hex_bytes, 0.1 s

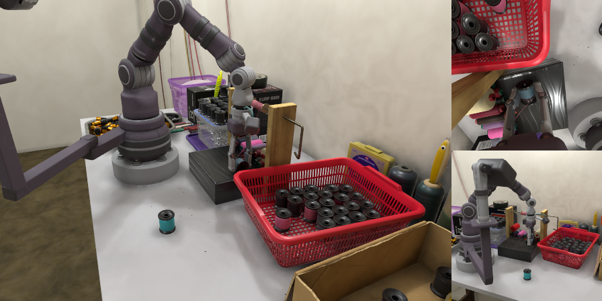R 35 311 617, 0 100 0, -90 0 -44, 26. Camera 388, 0 42 91, 100 -1 0

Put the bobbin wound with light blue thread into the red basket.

8008027F5800800800CD9
